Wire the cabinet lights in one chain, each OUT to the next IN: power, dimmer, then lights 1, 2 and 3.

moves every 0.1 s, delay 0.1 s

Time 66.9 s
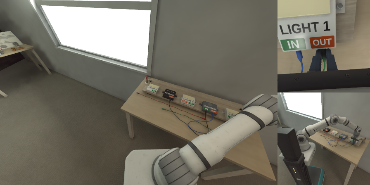C544 R697675339499600499589500455010e622577303

R506502511
R506502510
R501502501501500499500
hold
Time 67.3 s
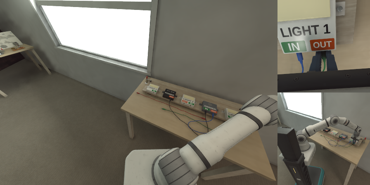C544 R698675340499600499589500455010e623579305

hold
hold
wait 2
R501501500
R500501500501500499515
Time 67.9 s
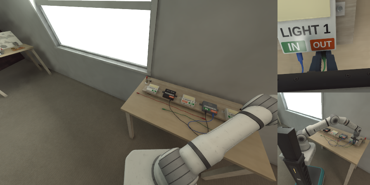C544 R697675339500600500589500455010e622577303

hold
R500501499
hold
hold
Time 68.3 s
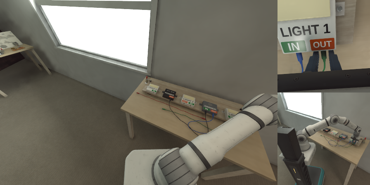C545 R697676339501600500589500455025e622576303

hold
R500499500
R497489499
R490480499500498500500
R472482505500490500500
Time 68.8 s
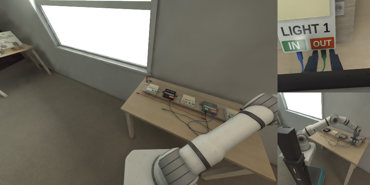C545 R697674339501600500589500455025e621575302

R453491513500482501500
R443497519500478500500
R441500520500478500500
R441500520500478500500
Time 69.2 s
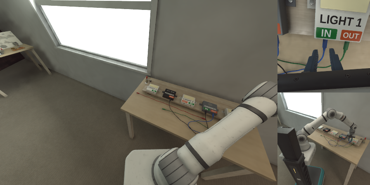C545 R679668343501600501597500476025e611560304

R441500520500478501500
R441500520500477501500
R441501519500477501500
R441501519500478500500
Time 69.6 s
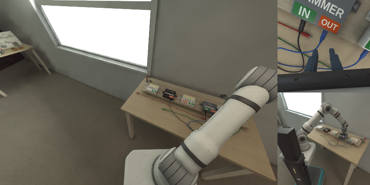C545 R654668352500600501600500509025e598550309

R441501520500478500500
R442500520500478501500
R442500520500478501500
R441501520500478501500
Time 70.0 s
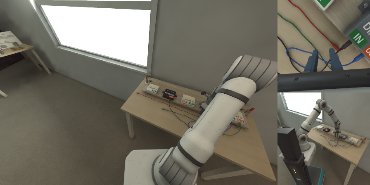C545 R628668360500600501591499542025e585543313

R441501520500478500500
R442501519500478500500
R442500519500477501500
R441500520500477501500
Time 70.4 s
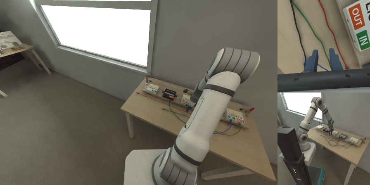C545 R602668369500600500572499569025e571539317

R441501520500478501500
R442501520500478501500
R444503519501479501500
R451511517501483501500
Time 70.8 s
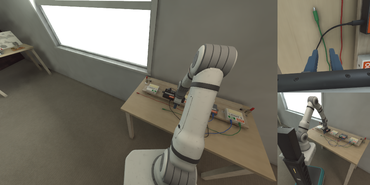C545 R577668377500600500544500590025e559538322

R462519513500488500500
R477521508500494500500
R489517504
R496509501
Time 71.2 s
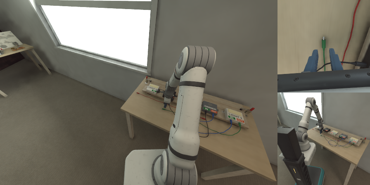C545 R560675382500600500526500596025e551542328

hold
hold
hold
R503511499500505500500
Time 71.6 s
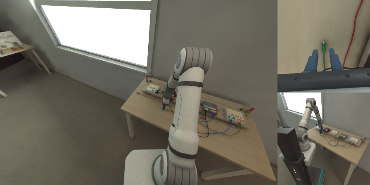C545 R559677383499600500527500596025e550543330

R506521498499509500500
R505524498499507500500
R502521499
R500515499
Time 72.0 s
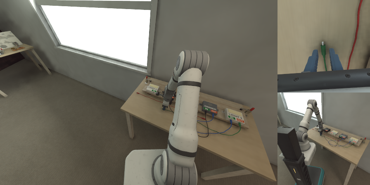C545 R560685382499600500535501594025e552547334

R500510500500500500475
R500505500
hold
hold
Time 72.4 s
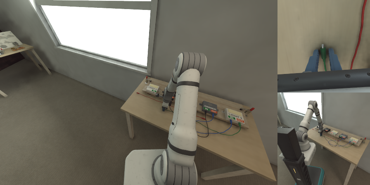C545 R560688382499600500535501594018e552550336

hold
hold
R501499500
R501489500
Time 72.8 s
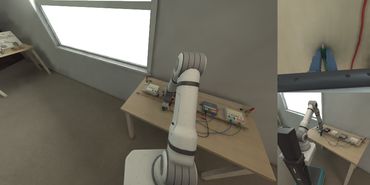C545 R560688382499600500535501594010e552550336

R501475500500502500500
R503460499500515500500
R507450498500529500500
R511446497500536500500
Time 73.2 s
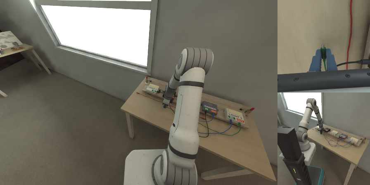C545 R562675382499600500549500587010e552543330

R515448495500539500500
R526461491500540500500
R539477488500539500500
R549494485499537500500
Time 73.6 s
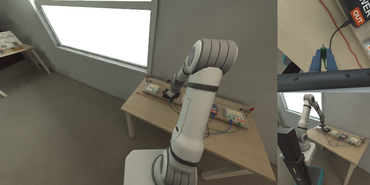C544 R571655379499600501589500546010e553533316

R554507482499535500500
R555516482500534500500
R553522483500534499500
R549530486500534499500
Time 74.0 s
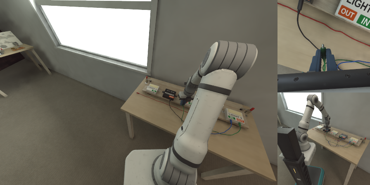C545 R594658372499600501600501494010e563533313

R544536492500532499500
R536535504500523499500
R527528515500511499500
R517518518500504500500
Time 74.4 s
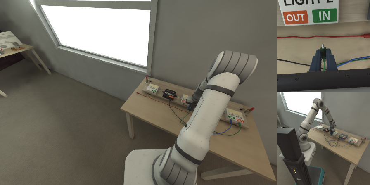C545 R611672371500600500590500455010e576543319

R510510514
R504504507
hold
R499501501
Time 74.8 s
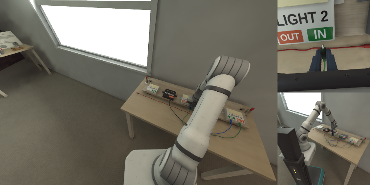C545 R615676376500600500589501454010e580549324

hold
hold
hold
R501500500
R502500503
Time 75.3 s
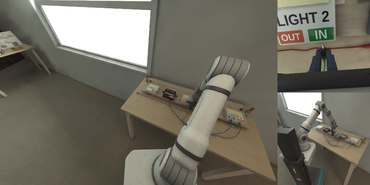C545 R615676376500600500589501454010e580549324

R502501505
R502501505
R503501505
R503501505
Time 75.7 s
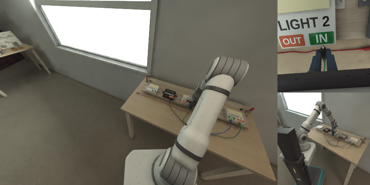C545 R616676378500600500589501454010e581550325

R503501505
R504501506
R504501507
R505501508501500499500
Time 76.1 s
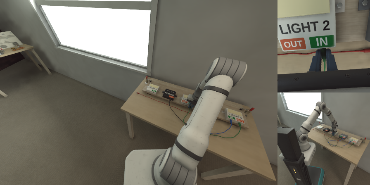C544 R617676380499600500589501454010e581551326

R505501509
R505501508
R506501510
R501502501500500500500
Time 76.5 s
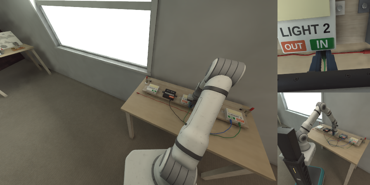C544 R618676381499600499589500454010e582552328

R501502501501500499500
hold
hold
hold
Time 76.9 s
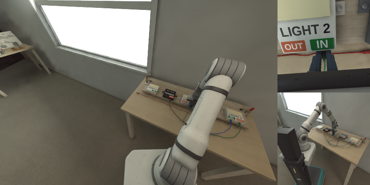C544 R617676380499600499589500454010e581552327

hold
R501501501502500499500
R500501500502500499515
hold
hold
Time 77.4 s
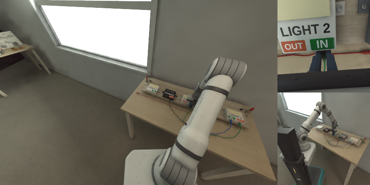C545 R617676380500600501589500454010e581551326

hold
hold
hold
R500499499
R497489498
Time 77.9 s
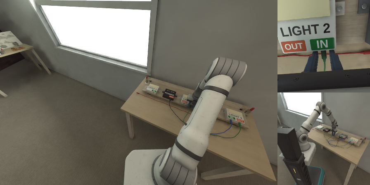C545 R617676380500600501589500454025e581551326

R491479499500499500500
R473482509500491500500
R456491520500482500500
R446498526499478500500
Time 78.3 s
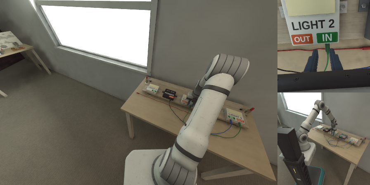C544 R612669382500600501591500459025e576547324

R444500527500478500500
R444501527500478500500
R444501527500478501500
R444501527500478501500
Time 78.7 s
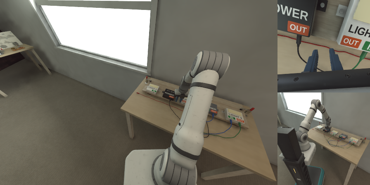C545 R588668393501600501600499491025e564546330

R444501528501479500500
R443501527501479500500
R443501527500478501500
R444501527500478501500
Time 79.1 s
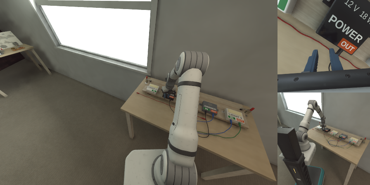C545 R563668404500600501597499523025e551548335

R445501528500478500500
R444501528501479500500
R444501527501479501500
R444501527500478501500
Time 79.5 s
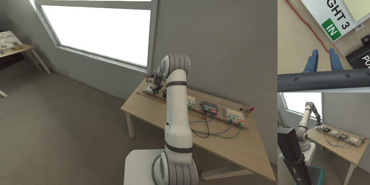C545 R539668416500600501584500554025e539554342

R444501527500478500500
R444502527500478500500
R445503527501479501500
R453510523501483501500
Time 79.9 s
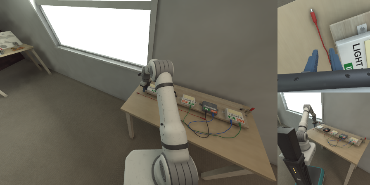C545 R514668428500600500562500578025e526564348

R463518518500488500500
R477520511500494500500
R489516506
R497509502
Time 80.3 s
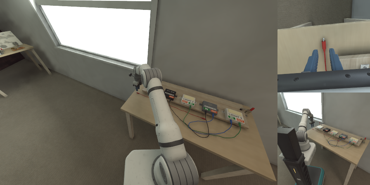C545 R498674435499600500546500589025e518578353

hold
hold
hold
hold
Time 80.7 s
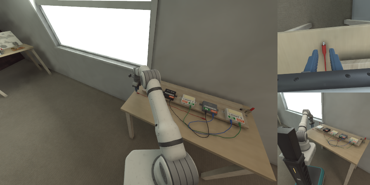C545 R497677436499600500546500589025e517580354

hold
R504510498500501500500
R508519496
R506524497500501499500
R502522499
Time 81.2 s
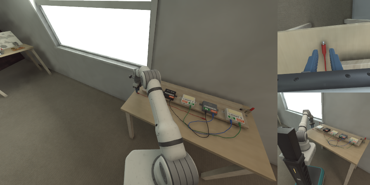C545 R498681435499600500547500588025e518581354

R500517499500500500500
R501511499500500500475
R501505500
hold
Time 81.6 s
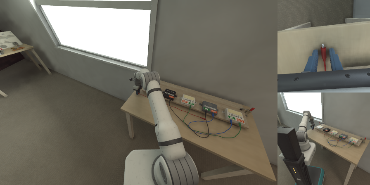C545 R499688435500600500547500588025e517584356

hold
hold
hold
R499500499
R496490494
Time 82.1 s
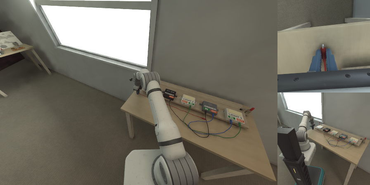C545 R499688435500600500547500588010e518585356

R491477488
R482464481500504500500
R473461474500508500500
R463472466499510500500
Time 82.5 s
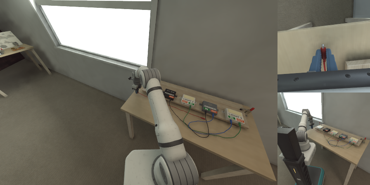C545 R495679430500600501549499587010e516575352

R459486461499512500500
R463496467500517500500
R475499480500523501500
R504501505500531501500
